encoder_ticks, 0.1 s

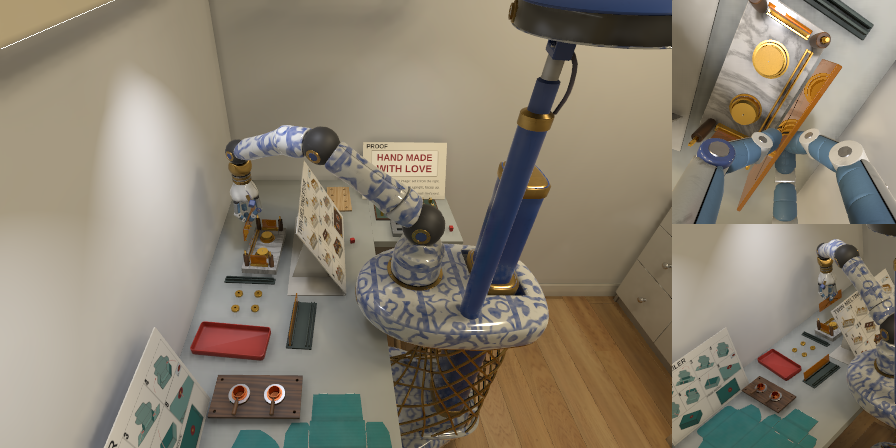R joints 16 52 -18 66 16 64 -31, 589 -258 159, 0 0 -100, 100 -7 0, 0, tips 0 -10 147, 6 4 145, -5 4 146. Torso joints 577. Base. Camera 308 827 993, -1 -78 -62, -100 1 1
2233,2636,1842,2802,2226,2779,1697,0,0,-10,147,6,4,145,-5,4,146,577,0,0,2048

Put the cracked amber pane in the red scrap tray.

2229,2628,1847,2817,2224,2771,1685,6,0,6,138,-11,-6,133,13,-7,132,578,0,0,2048
